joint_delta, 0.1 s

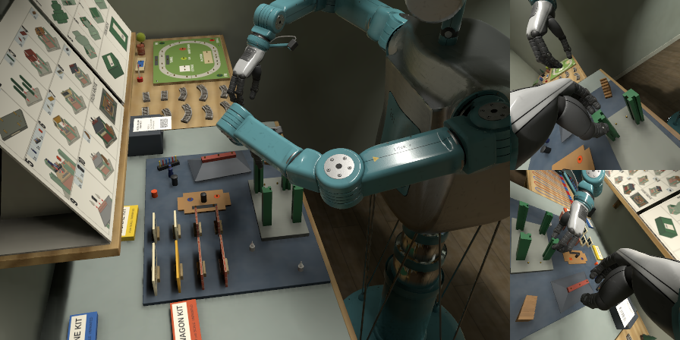R joints 113 73 -104 118 92 -49 5, 470 -267 213, 4 3 -100, 77 64 5, 34, tips 16 22 124, 21 71 125, 4 72 125. L joints 79 4 -73 63 103 -71 -37, 462 -93 130, -25 -4 -97, 4 100 -5, 32, tips 15 -23 125, 21 -70 125, 4 -70 125. Torso joints 328. Base. Camera 634 1006 915, -12 -79 -60, -99 15 -1

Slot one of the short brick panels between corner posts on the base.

R506454499499452498596491t500505500i500495500m500495500 L528539505564508496553503t500501500i500498500m500498500 B500500500
